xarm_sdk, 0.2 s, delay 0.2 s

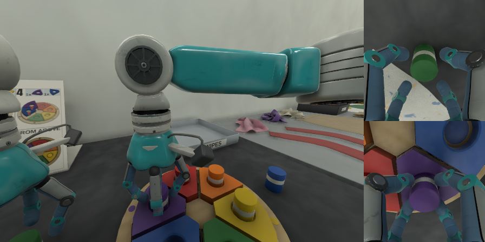R 354 25 52, -2 -2 -100, -11 99 -2, 38, tips 0 -26 122, 25 0 123, 0 25 122, -25 0 122. L 289 192 56, -1 1 -100, 47 -88 -2, 54, tips 0 34 123, 34 0 123, 0 -34 123, -34 0 123. Base. Camera 171 -6 242, 96 -6 -27, -7 -100 0
right.set_servo_cartesian([353.8, 24.7, 52.0, -178.8, -1.0, -173.8])
right.set_gripper_position(254)
right.move_thumb(0.0, -25.7, 122.1)
right.move_index(25.4, 0.0, 122.9)
right.move_middle(0.0, 25.4, 122.4)
right.move_ring(-25.2, 0.0, 122.3)
left.set_servo_cartesian([289.1, 191.9, 56.2, -179.1, 0.5, 27.8])
left.set_gripper_position(365)
left.move_thumb(0.0, 33.7, 122.9)
left.move_index(33.5, 0.0, 123.0)
left.move_middle(0.0, -33.8, 123.2)
left.move_ring(-33.6, 0.0, 123.3)
base.move(0.0, 0.0, 0.0)

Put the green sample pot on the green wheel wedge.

right.set_servo_cartesian([353.7, 24.7, 52.0, -178.8, -1.0, -173.8])
right.set_gripper_position(359)
right.move_thumb(0.0, -32.7, 122.6)
right.move_index(33.7, 0.0, 122.8)
right.move_middle(0.0, 33.6, 123.5)
right.move_ring(-33.0, 0.0, 122.8)
left.set_servo_cartesian([288.9, 191.3, 41.4, -179.2, 0.4, 27.7])
left.set_gripper_position(366)
left.move_thumb(0.0, 33.1, 122.8)
left.move_index(33.6, 0.0, 122.9)
left.move_middle(0.0, -33.9, 123.1)
left.move_ring(-33.7, 0.0, 123.4)
